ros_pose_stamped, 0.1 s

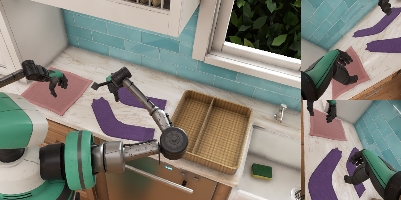R 433 -321 1080, 3 -6 -100, 96 28 2, 49, tips 15 14 124, 21 78 126, 4 78 125, -12 79 122, -27 82 109. L 507 -71 1059, 0 0 -100, -83 56 0, 49, tips 15 -14 124, 21 -78 126, 4 -78 125, -12 -79 122, -27 -80 109. Base. Camera -526 -341 2030, 69 -10 -72, -13 -99 2
right_pose: {position: {x: 0.4330, y: -0.3213, z: 1.0798}, orientation: {x: 0.598, y: 0.801, z: -0.012, w: 0.030}}
right_gripper: {position: 0.0489}
right_thumb: {thumb_x: 0.0151, thumb_y: 0.0142, thumb_z: 0.1244}
right_index: {index_x: 0.0210, index_y: 0.0779, index_z: 0.1256}
right_middle: {middle_x: 0.0041, middle_y: 0.0783, middle_z: 0.1254}
right_ring: {ring_x: -0.0124, ring_y: 0.0787, ring_z: 0.1217}
right_little: {little_x: -0.0275, little_y: 0.0823, little_z: 0.1092}
left_pose: {position: {x: 0.5073, y: -0.0710, z: 1.0588}, orientation: {x: -0.469, y: 0.883, z: 0.002, w: 0.000}}
left_gripper: {position: 0.0489}
left_thumb: {thumb_x: 0.0153, thumb_y: -0.0144, thumb_z: 0.1244}
left_index: {index_x: 0.0209, index_y: -0.0783, index_z: 0.1256}
left_middle: {middle_x: 0.0041, middle_y: -0.0783, middle_z: 0.1253}
left_ring: {ring_x: -0.0124, ring_y: -0.0786, ring_z: 0.1217}
left_little: {little_x: -0.0274, little_y: -0.0801, little_z: 0.1094}
base: {forward: 0.0000, left: 0.0000, turn_left: 0.000}

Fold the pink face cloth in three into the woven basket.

right_pose: {position: {x: 0.4712, y: -0.2942, z: 1.0745}, orientation: {x: 0.566, y: 0.823, z: -0.011, w: 0.039}}
right_gripper: {position: 0.0415}
right_thumb: {thumb_x: 0.0151, thumb_y: 0.0202, thumb_z: 0.1234}
right_index: {index_x: 0.0210, index_y: 0.0729, index_z: 0.1246}
right_middle: {middle_x: 0.0041, middle_y: 0.0753, middle_z: 0.1244}
right_ring: {ring_x: -0.0125, ring_y: 0.0777, ring_z: 0.1217}
right_little: {little_x: -0.0274, little_y: 0.0793, little_z: 0.1093}
left_pose: {position: {x: 0.5130, y: -0.0627, z: 1.0515}, orientation: {x: -0.399, y: 0.917, z: 0.002, w: 0.000}}
left_gripper: {position: 0.0424}
left_thumb: {thumb_x: 0.0153, thumb_y: -0.0224, thumb_z: 0.1234}
left_index: {index_x: 0.0209, index_y: -0.0733, index_z: 0.1246}
left_middle: {middle_x: 0.0041, middle_y: -0.0753, middle_z: 0.1243}
left_ring: {ring_x: -0.0124, ring_y: -0.0777, ring_z: 0.1216}
left_little: {little_x: -0.0272, little_y: -0.0796, little_z: 0.1094}
base: {forward: -0.0001, left: -0.0001, turn_left: 0.000}
